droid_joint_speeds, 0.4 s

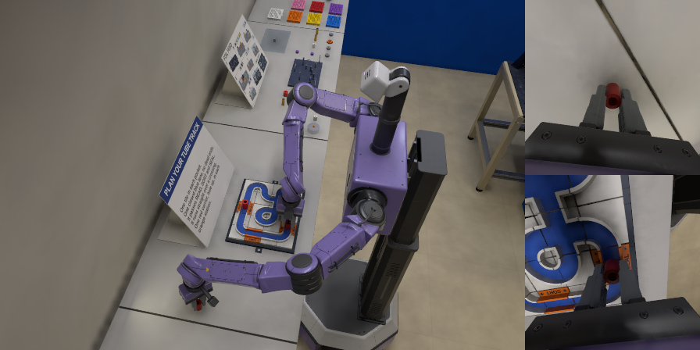R joints 111 -5 68 103 -53 -75 31, 315 111 51, 0 0 -100, -100 -1 0, 23. L joints 103 62 57 71 -52 -86 -15, 551 488 31, 0 0 -100, 71 71 0, 23. Torso joints 698. Base. Camera 237 1170 1425, 12 -68 -73, -98 -20 3

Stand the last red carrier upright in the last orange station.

[0.00, 0.01, 0.00, 0.01, -0.01, 0.01, 0.00, 0.64, 0.00, 0.00, 0.00, 0.00, 0.00, 0.00, 0.00, 1.00, 0.000, 0.000, 0.000, 0.000]
